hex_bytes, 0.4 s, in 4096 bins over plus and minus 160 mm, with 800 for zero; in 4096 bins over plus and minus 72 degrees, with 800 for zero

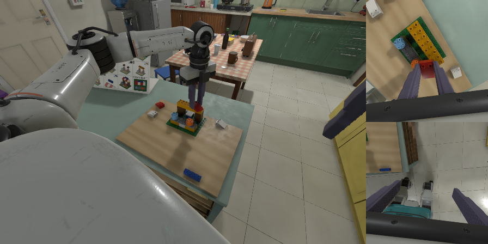R 256 142 84, 0 100 0, 75 0 -66, 128. L 55 378 482, 0 100 0, 83 0 56, 31. Base. Head 41 45. Camera 512, 0 71 70, 100 0 0

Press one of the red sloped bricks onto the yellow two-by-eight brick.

800800800800800800000AB276081F806806C4DD8D800800800800800
